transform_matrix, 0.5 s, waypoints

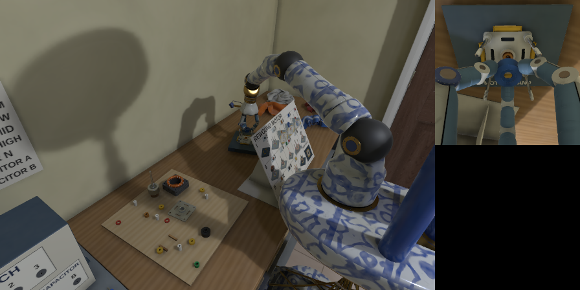R 577 -346 97, 5 1 -100, -19 -98 -2, 28, tips 0 -22 145, 20 11 146, -18 11 146. Base. Camera 64 634 681, 49 -69 -53, -82 -58 0
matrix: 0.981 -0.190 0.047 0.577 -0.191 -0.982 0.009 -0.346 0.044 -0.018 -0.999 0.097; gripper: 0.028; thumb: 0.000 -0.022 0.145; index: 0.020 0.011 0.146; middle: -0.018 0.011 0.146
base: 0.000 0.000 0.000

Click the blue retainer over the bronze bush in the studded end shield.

matrix: 0.981 -0.190 0.049 0.577 -0.191 -0.982 0.008 -0.346 0.046 -0.017 -0.999 0.072; gripper: 0.013; thumb: 0.000 -0.013 0.141; index: 0.007 0.004 0.140; middle: -0.006 0.004 0.140
